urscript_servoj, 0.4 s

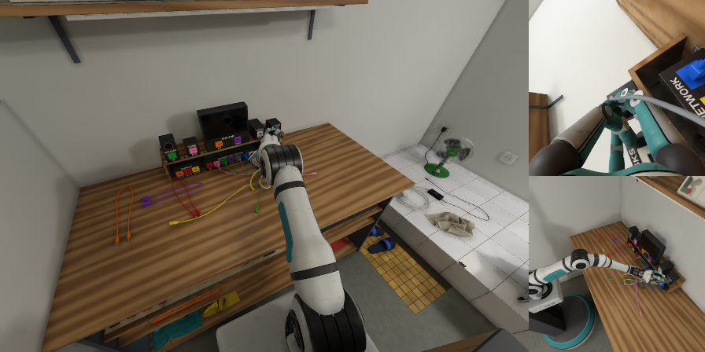R joints 10 61 70 -130 54 56, 873 -308 149, 66 -75 0, 75 66 1, 30, tips 0 28 100, 9 -2 147, 12 17 147, -12 17 147, -8 -2 147. Torso joints 583. Base. Camera 19 152 735, 67 -30 -68, -41 -91 0
servoj([0.1831, 1.0656, 1.2261, -2.2726, 0.9441, 0.9743])
rq_move(207)
set_thumb([0.000, 0.028, 0.100])
set_index([0.009, -0.002, 0.147])
set_middle([0.012, 0.017, 0.147])
set_ring([-0.012, 0.017, 0.147])
set_little([-0.008, -0.002, 0.147])
set_torso([0.583])
set_base([0.000, 0.000, 0.0000])

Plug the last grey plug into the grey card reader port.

servoj([0.1822, 1.0829, 1.1920, -2.2653, 0.9328, 0.9596])
rq_move(206)
set_thumb([0.000, 0.028, 0.099])
set_index([-0.003, -0.001, 0.141])
set_middle([0.012, 0.016, 0.147])
set_ring([-0.011, 0.017, 0.147])
set_little([0.000, -0.001, 0.142])
set_base([0.000, 0.000, 0.0001])
